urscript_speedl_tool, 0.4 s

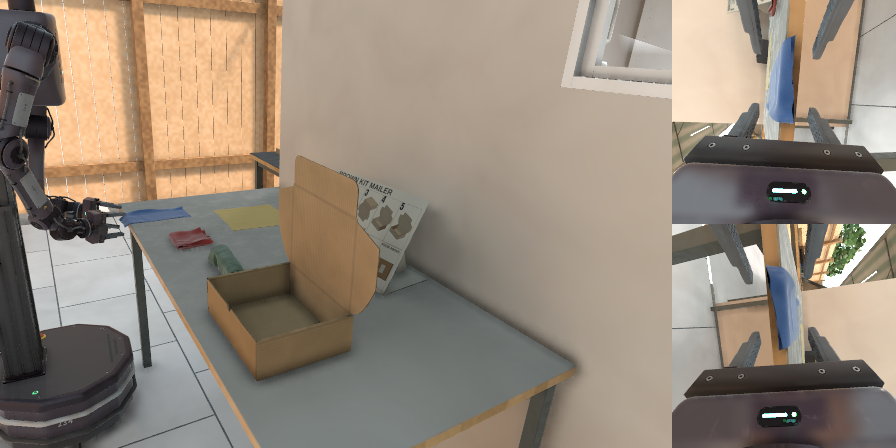R -762 660 1666, 56 16 81, 14 -99 9, 69. L -810 662 1745, 98 16 15, -15 99 -9, 70. Base. Camera 1461, 2 34 94, 100 -6 0

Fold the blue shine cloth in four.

speedl(in_tool([-0.017, 0.008, 0.030, -0.12, 0.00, -0.04]), a=5) # right
rq_move(103) # right
speedl(in_tool([-0.012, -0.012, 0.032, 0.11, -0.01, 0.03]), a=5) # left
rq_move(100) # left
set_base([0.000, 0.000, 0.000])
